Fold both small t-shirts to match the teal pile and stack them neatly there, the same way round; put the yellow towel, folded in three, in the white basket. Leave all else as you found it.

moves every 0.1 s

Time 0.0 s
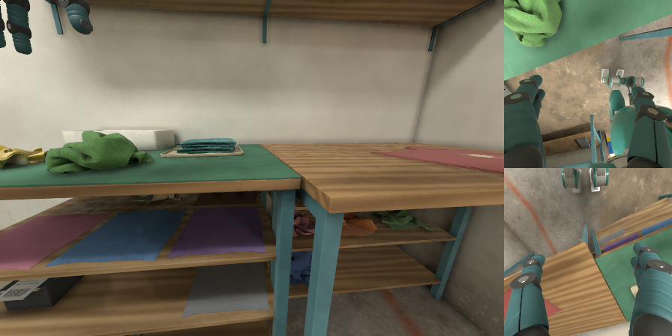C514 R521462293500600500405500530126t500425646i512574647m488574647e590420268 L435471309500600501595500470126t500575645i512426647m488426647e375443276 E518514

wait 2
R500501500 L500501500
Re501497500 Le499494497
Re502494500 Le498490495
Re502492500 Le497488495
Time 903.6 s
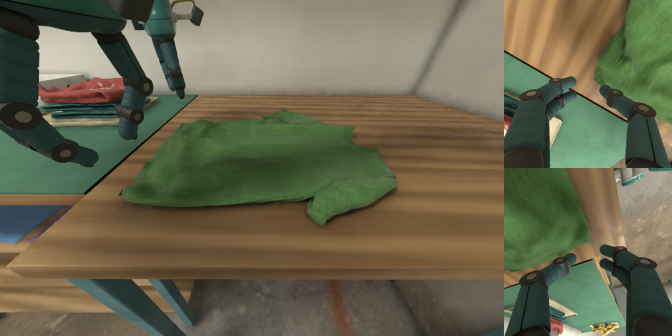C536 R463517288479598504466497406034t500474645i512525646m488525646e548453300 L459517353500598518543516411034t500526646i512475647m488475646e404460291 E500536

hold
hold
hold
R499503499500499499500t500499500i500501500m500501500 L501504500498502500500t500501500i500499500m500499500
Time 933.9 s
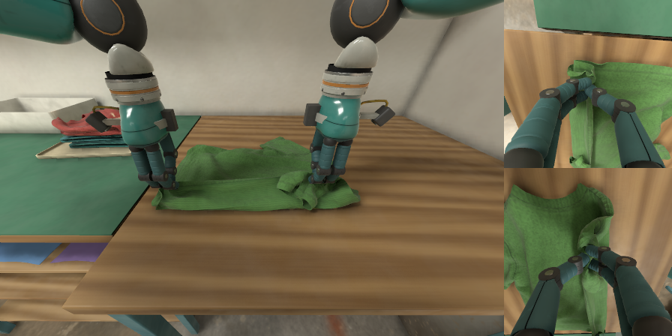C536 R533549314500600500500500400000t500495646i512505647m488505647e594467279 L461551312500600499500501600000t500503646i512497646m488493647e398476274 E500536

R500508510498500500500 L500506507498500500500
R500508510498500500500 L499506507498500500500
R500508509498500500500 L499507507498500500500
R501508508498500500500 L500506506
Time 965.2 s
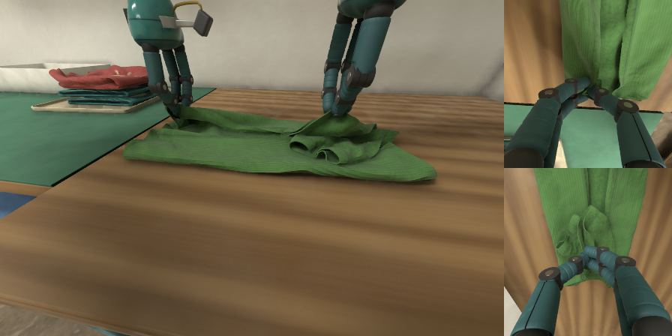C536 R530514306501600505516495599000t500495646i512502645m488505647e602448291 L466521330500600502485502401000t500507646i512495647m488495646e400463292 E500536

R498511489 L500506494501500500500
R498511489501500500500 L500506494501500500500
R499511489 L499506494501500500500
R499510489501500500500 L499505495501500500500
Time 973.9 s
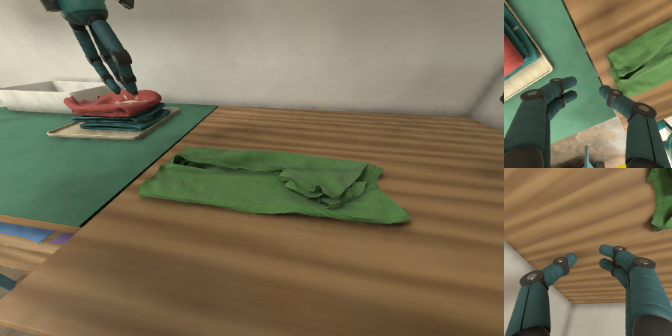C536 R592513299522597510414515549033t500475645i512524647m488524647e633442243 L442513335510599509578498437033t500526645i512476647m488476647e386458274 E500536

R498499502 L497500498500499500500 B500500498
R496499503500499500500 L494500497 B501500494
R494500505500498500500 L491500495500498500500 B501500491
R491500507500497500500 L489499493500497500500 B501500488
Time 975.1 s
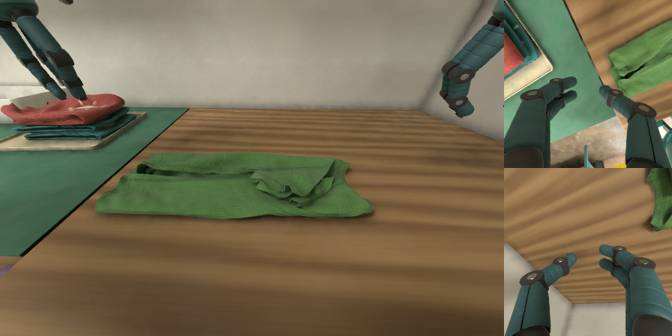C536 R579513308521597512409515537033t500475645i512524647m488524647e626444257 L424513324508599510585498448033t500526645i512476647m488476647e374454259 E500536

R488500507501496500500 L486500487500496500500 B502500482
R489500506500497500500 L487500489500497500500 B502501484
R490500506500498500500 L489500491500498500500 B502501486
R492500504500498500500 L492500493500498500500 B501500489
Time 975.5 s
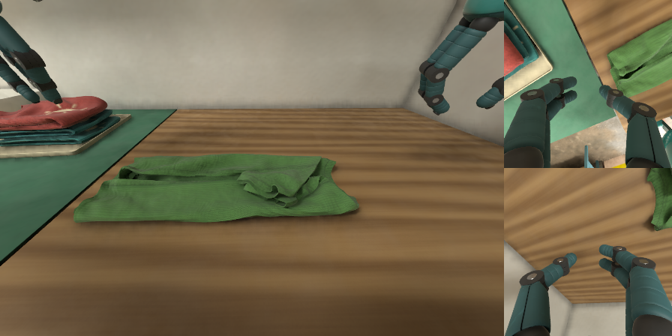C536 R574513311520597514407515533033t500475645i512524647m488524647e623445262 L419513319508599511588498452033t500526645i512476647m488476647e370452252 E500536

R495500502 L495499496 B501500493
L498499498
hold
hold
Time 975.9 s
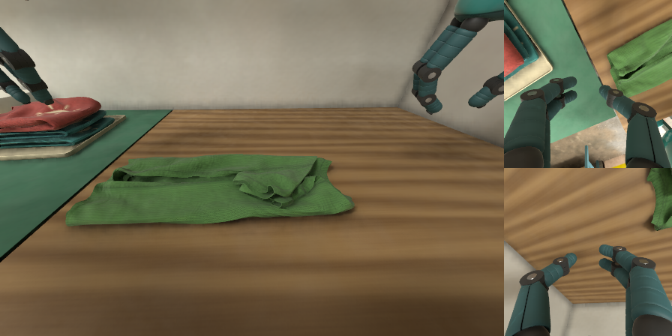C536 R573513311520597514407515532033t500475645i512524647m488524647e623445263 L417513318508599511588498453033t500526645i512476647m488476647e370451251 E500536

hold
hold
R499500498t500493500i500507500m500507500 L506500500500499500500t500507500i500493500m500493500
R497501497500499501500t500491500i500509500m500509500 L512500501500498500500t500509500i500491500m500491500
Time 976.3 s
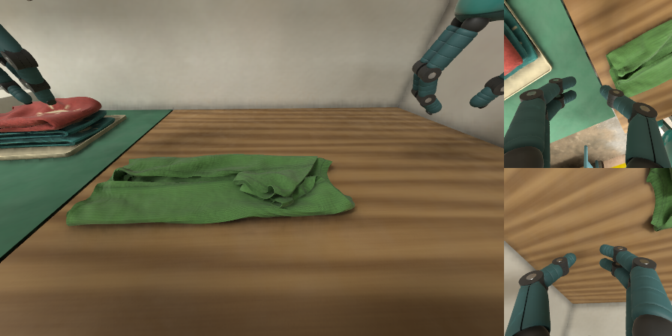C536 R572513311520597514406515532038t500472645i512527647m488527647e623445263 L419513318508599511589498454038t500528645i512473647m488473647e370452251 E500536

R495501495500498501500 L519500502499497501500
R494501493500497502500 L525500502499496501500t500504500
R493502491499496502500t500499500 L531501502499495501500
R492502490499496502500 L535501503499494501500
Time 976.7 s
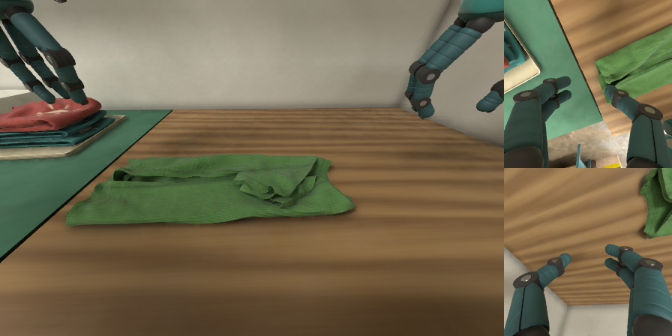C536 R570514308517598514405513527050t500466645i512533647m488533647e623445262 L430513319506599510592499460050t500534645i512467647m488467647e374454258 E500536

R491502490499496503500 L537501503499494501500
R491503491500497503500 L537501503499494501500
R490503491500496503500 L537501503499494501500
R490503492499496503500 L537501503499494500500
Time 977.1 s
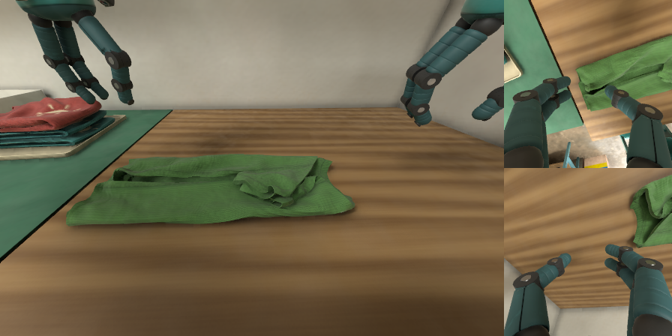C536 R565515304512598515403509522050t500466645i512533647m488533647e624446262 L446513320503600509595500468050t500534645i512467647m488467647e382457270 E500536

R491503492499496502500 L537501502499494500500e525502524
R490504492499496502500 L537501502499494501500
R490504493500496503500 L536501502499494501500
R490505494500496503500 L536503502499494501500
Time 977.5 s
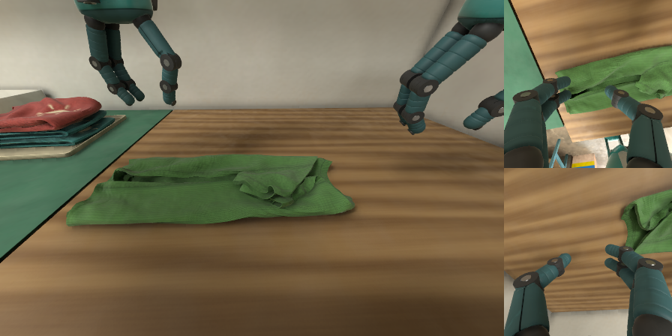C536 R561517301508599515401506516050t500466645i512533647m488533647e623447262 L462514321502600507597500477050t500534645i512467647m488467647e394459280 E500536

R490504494499496503500 L536502502499494501500
R489504495499496503500 L536502502499494501500
R489504496500497502500 L537502502499495501500
R489505497500497502500 L537502502499495501500
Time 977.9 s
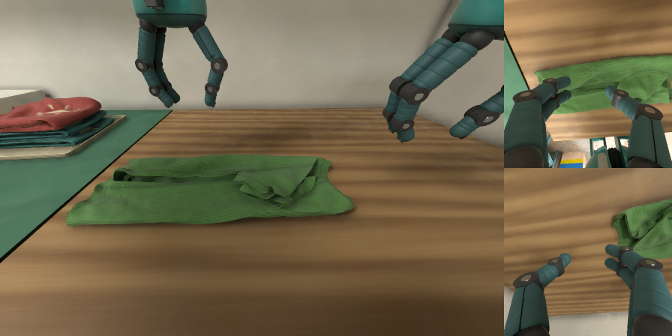C536 R556519299504599514401502511050t500466645i512533647m488533647e623448263 L478515322499600505599502485050t500534645i512467647m488467647e407460288 E500536

R489505498500497503500 L536503502500495501500
R489505498500497503500 L536504501500496502500
R489506497500497503500 L536505501499497502500
R489506497500497503500 L536506502499497502500
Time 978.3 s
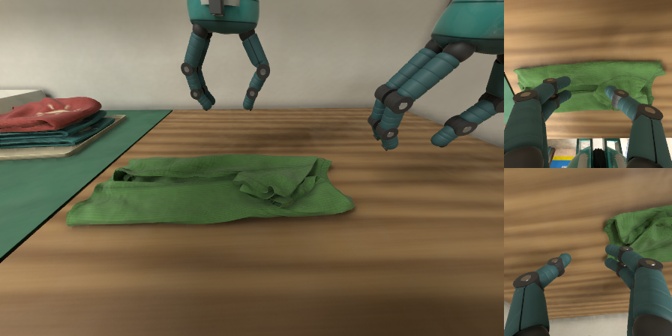C536 R551521298499599514400498506050t500466645i512533647m488533647e622450265 L493517322496600504600504491050t500534645i512467647m488467647e423461294 E500536

R488506498500497503500 L536508501500497502500
R488506498500497503500 L536508501500497502500
R488507498500497503500 L536510500499497502500
R488508498500497503500 L536510500499497502500
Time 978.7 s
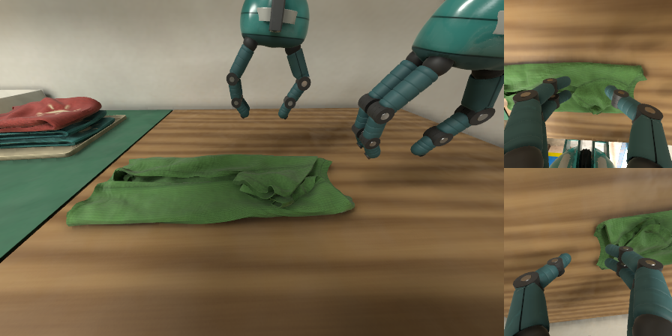C536 R546524297494599514400494502050t500466645i512533647m488533647e620452268 L509521322492600502600508495050t500534645i512467647m488467647e440463296 E500536

R488508498500497503500e495503506 L536511500500496502500
R488508499500497503500 L536512501500496502500
R488507499500498503500 L535512500500497502500
R487508499500498503500 L535512500500497502500
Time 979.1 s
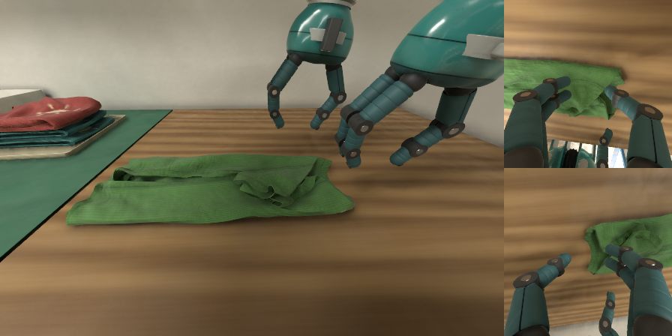C536 R541527296489599514401490498050t500466645i512533647m488533647e618454270 L524526322489599501599511501050t500534645i512467647m488467647e458465294 E500536

R489507499500497503500 L531511500500497502500
R491507499 L527510500500498502500
R492505499500499502500 L520507500500499501500
R494504500500499501500 L514505500500499501500
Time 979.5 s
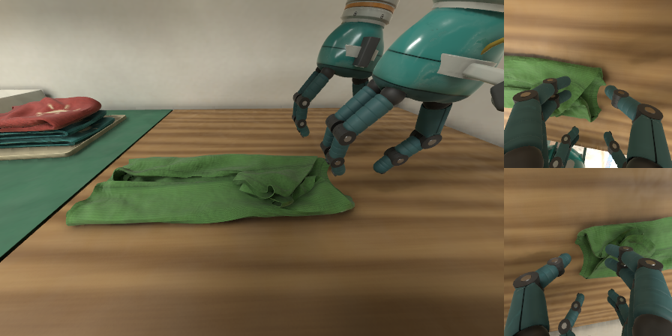C536 R537530296486598513401487496050t500466645i512533647m488533647e616457273 L534530322486599499599514504050t500534645i512467647m488467647e474467289 E500536

R497501500500499501500 L507503500
hold
R500500500
hold
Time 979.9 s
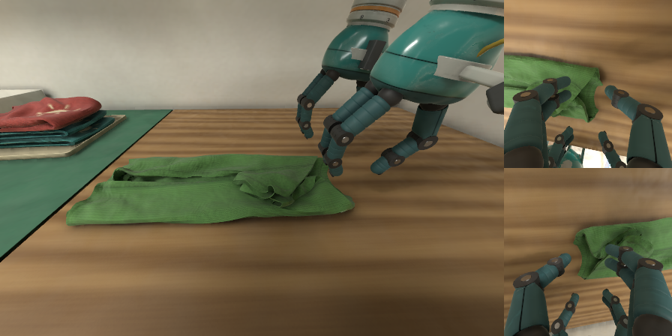C536 R536530296486598513401486495050t500466645i512533647m488533647e616457273 L535530322486599500599514504050t500534645i512467647m488467647e477467287 E500536

Rt500499500i500501500m500501500 Lt500501500i500499500m500499500
R501502500 L500502500
R502504499 L501504500
R502507499 L502507499
R502510498499500500500 L502509498
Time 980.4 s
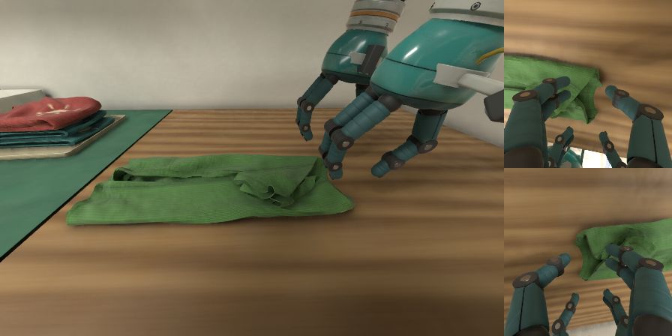C536 R537532296486598513401486495052t500465645i512534647m488534647e616458272 L535532322486599500599514504052t500535645i512466647m488466647e478468287 E500536

R502512498 L502512498
R503513499 L503514499
R503514499499500501500 L502515499
R502515499 L501514499500500501500
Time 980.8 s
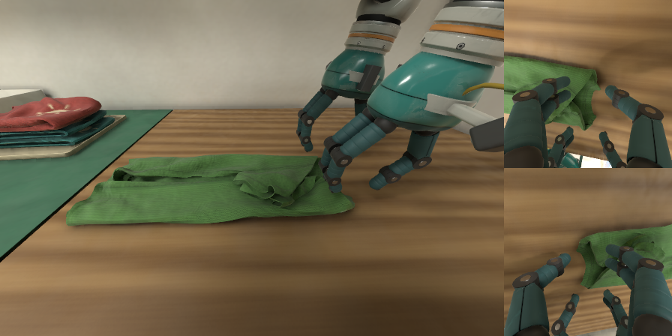C536 R538537295485598512401486495052t500465645i512534647m488534647e617461272 L536538321486599499599514504052t500535645i512466647m488466647e479471286 E500536

R500515500 L501514499
R500514499 L500515500
R500512500 L499513501
R500511500 L500511500
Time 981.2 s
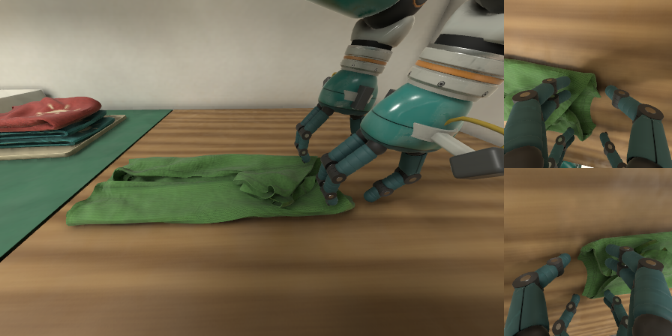C536 R538543295485598511401485495052t500465645i512534647m488534647e617465272 L536544321485599499599515504052t500535645i512466647m488466647e481474284 E500536

R500508500 L501508499
R500506500 L500506500
hold
hold
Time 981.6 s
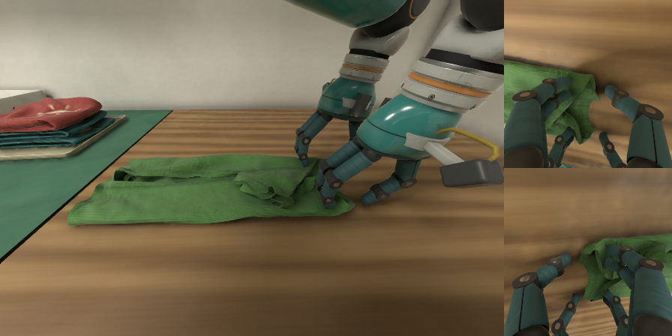C536 R538545295486598512401486495051t500466645i512534647m488534647e616466273 L537545322485599500599515504051t500534645i512466647m488466647e482475284 E500536

R498505500t500503501i500496500m500495500 L498504500t500497501i500505500m500504500
R497505500499500503500t500504501i500495500 L496504500499500502500t500496501m500505500
R496505500499500504500i500495500m500494500 L495504500499500504500i500505500m500505500
R495505500500500504500i500495500m500494500 L494504500t500495500i500506500m500505500
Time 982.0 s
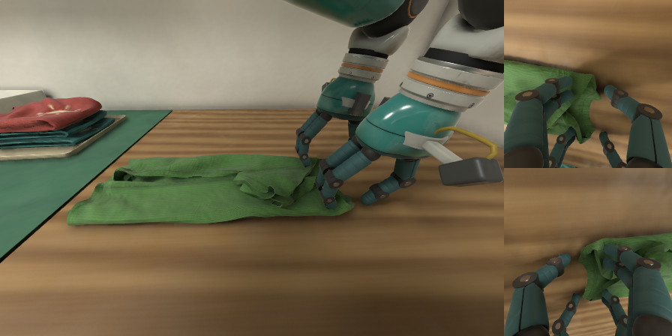C536 R538545296485598511401486495048t500465645i512530647m488530647e616466273 L536545321485599499599515504046t500533645i512470647m488470647e482475284 E500536

R494506499500499505500i500494500m500494500 L494504500500500504500t500495500i500506500m500505500
R494506499499499506500m500494500 L493505501500500505500t500495500i500506500m500505500
R494506499499500506500t500500501i500494500m500494500 L493504501500499506500i500506500m500505500
R494506499499500506500t500500501i500494500m500494500 L493504500t500496501i500506500m500505500
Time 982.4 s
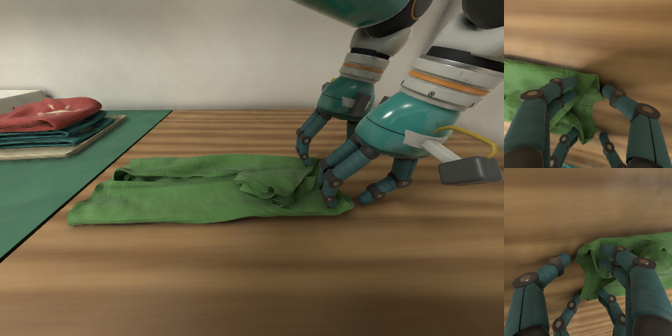C536 R536545296482598512402482495042t500465645i512524647m488523647e617466272 L535545321481598500598519504037t500530645i512476647m488476647e483475283 E500536

R494507499t500501500i500494500m500494500 L493504500499500504500t500496501i500506500m500505500
R494507499t500501500i500494500m500494500 L493504501t500496501i500506500m500505500
R493507499t500501500i500494500m500494500 L494504501t500495500i500506500m500505500
R493507499t500500501i500494500m500494500 L493504501t500495500i500506500m500505500
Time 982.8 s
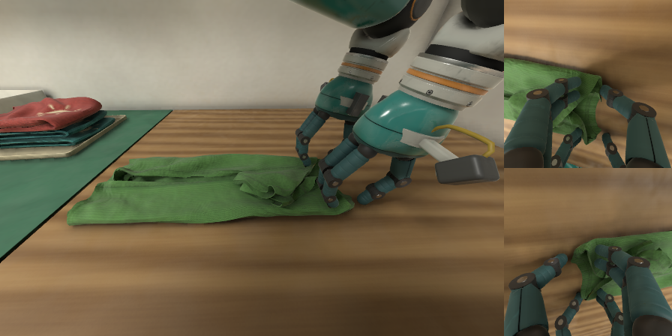C536 R535544295480597511402481495040t500460645i512517647m488516647e616467273 L534545321479598499598521504026t500525645i512483647m488481647e483475283 E500536

R493506499t500501501i500494500m500494500 L493503500t500495500i500506500m500505500
R493506499t500501501i500494500m500494500 L494502500i500506500m500505500
R493506499t500501500i500494499m500494499 L494502501t500496501i500506500m500506500
R494506499t500501500i500494499m500493499 L495501501t500496501i500506500m500506500
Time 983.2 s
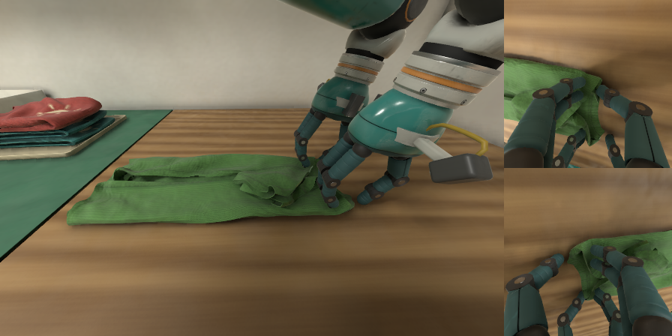C536 R534544295481597511402481495039t500454645i512511647m488510647e615467274 L532545321478598499598522504015t500520645i512489647m488487647e481475285 E500536

R495506499t500501501i500494500m500494500 Lt500496500i500507499m500506499
Rt500502501m500495500 Lt500495500i500507499m500506500
Rt500502501i500495500m500495500 Lt500494500i500507500m500506500
Rt500502501i500495500m500495500 L499501500i500506500
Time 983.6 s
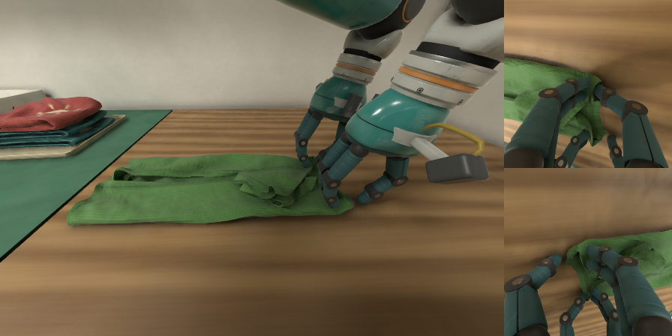C536 R533544295480597511402481495036t500451645i512505647m488503647e615467274 L531545321478597499597522504005t500516646i512495647m488492647e480475285 E500536

Rt500505501i500498499m500498499 Lt500494499m500507499
Rt500515500i500492496m500492496 Lt500496498i500504498m500504498
Rt500526497i500486492m500486492 Lt500486494i500511494m500511495
Rt500534494i500482489m500482489 Lt500477489i500519490m500518491
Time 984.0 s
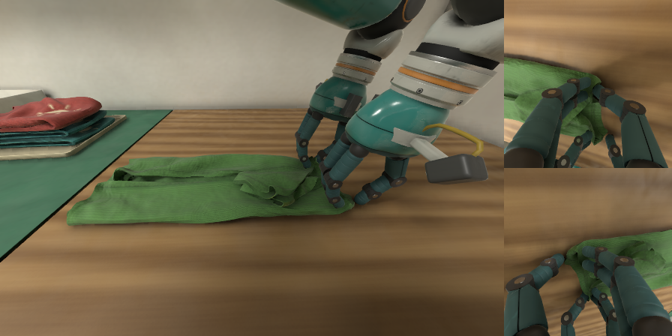C536 R533544295480597511402480495019t500461645i512497643m488496644e615467274 L531545321477597499597523504002t500514646i512497648m488494647e480475285 E500536

Rt500528493i500483491m500485491 Lt500471483i500524486m500523487
Rt500519494i500489495m500491495 Lt500472484
Rt500515495m500496499 Lm500522488
Rt500515495 Li500523487
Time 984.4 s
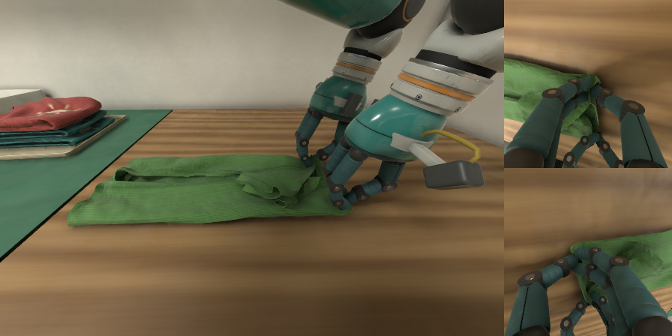C536 R532545295478597511403478495000t500477642i512491641m488484638e616468273 L531545321477597499597523504000t500512645i512498647m488496646e480475285 E500536

hold
Rm500497498
Rt500516494
hold
R500500500 L500500500
R499497500e498495502 L499497500500500499500
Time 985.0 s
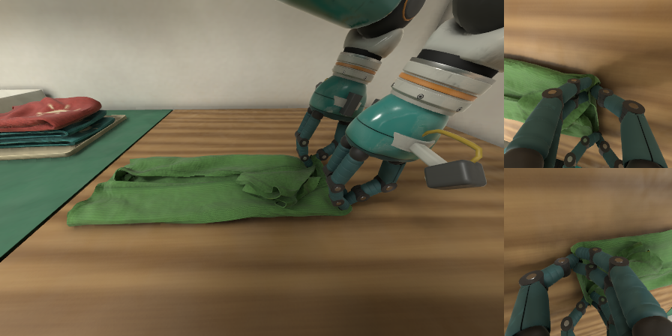C536 R532545295478597511403478495000t500478643i512491641m488484638e616468273 L531545321477597499597523504000t500511645i512498647m488497646e480475285 E500536

R497492500501500499500 L498493500500500498500m500520489
R496488500501500497500t500510496i500493497m500501500 L497489500500500497500
R495485500501500497500t500503499i500498500m500505503 L495485500500500497500
R493483500501500497500t500501500i500500501m500507504 L493483500500500497500
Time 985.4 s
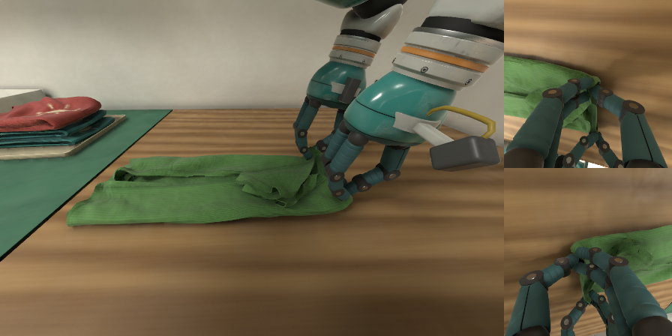C536 R531539295481597512402481495000t500477643i512491642m488487639e614465275 L529539321481598499598519504000t500511645i512498647m488498646e474472288 E500536

R492482500501500497500t500501500 L492482499500500497500
R491482500501500497500m500503502 L491482499500500497500
R489483500501500497500 L490482500501500498500
R488483499 L488483499501500498500
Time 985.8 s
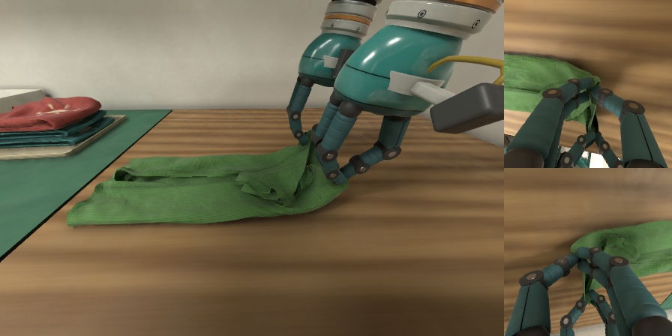C536 R527531295485598514401486494000t500477644i512492643m488491642e609461279 L525531321485599501599515504000t500511645i512498647m488498646e466468292 E500536

R488484500500501498500 L487484499500500498500
R486484500500501498500 L486484499500500498500
R486485500501500498500 L487485499500500498500
R487488499501500498500 L488487500
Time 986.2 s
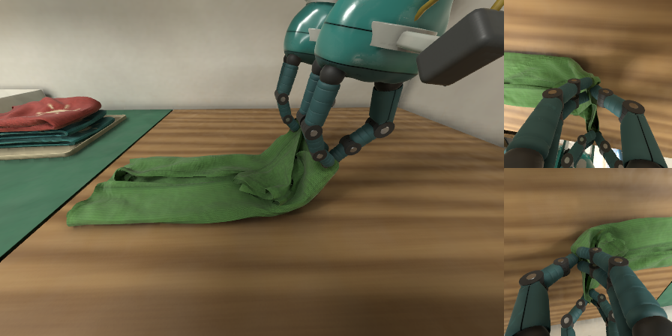C536 R521525295488598515401488495000t500477644i512492643m488491642e603457283 L520525321488599501599512504000t500511645i512498647m488498646e457464295 E500536

R490491499 L490490500500500499500
R492493500500500499500 L492493500
R495496500 L495496499
L498499500
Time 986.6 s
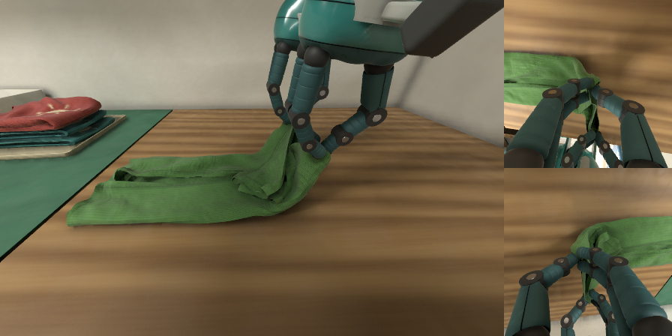C536 R518522294489598515401490495000t500477644i512492643m488491642e599456286 L517522320489599501599511504000t500511645i512498647m488498646e452463295 E500536

R500500500
R500500500
hold
R499500500
R497498500 L497498500500500499500
